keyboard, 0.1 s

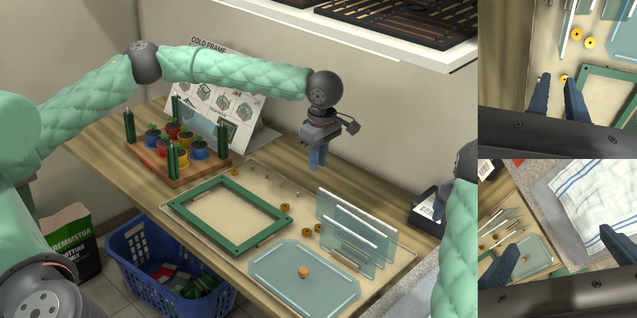R 379 612 674, 15 94 31, 39 23 -89, 110. L 198 741 1109, 0 100 1, -74 1 -67, 20. Base. Camera 920, 0 55 84, 100 0 0

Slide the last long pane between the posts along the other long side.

L> d15 f3 s18
